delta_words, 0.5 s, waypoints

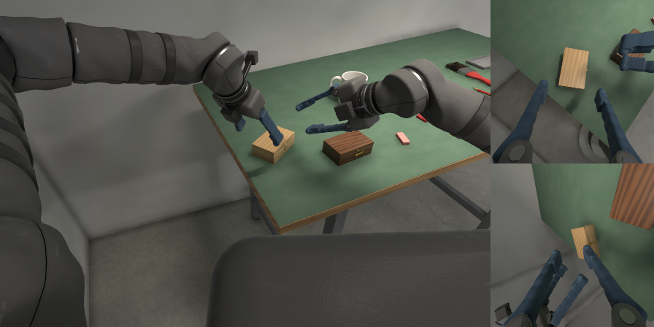R 137 398 622, -56 58 59, 40 82 -42, 44. L 14 423 608, 29 87 41, 81 1 -59, 96. Camera 529, -3 65 76, 100 4 0

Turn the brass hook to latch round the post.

done
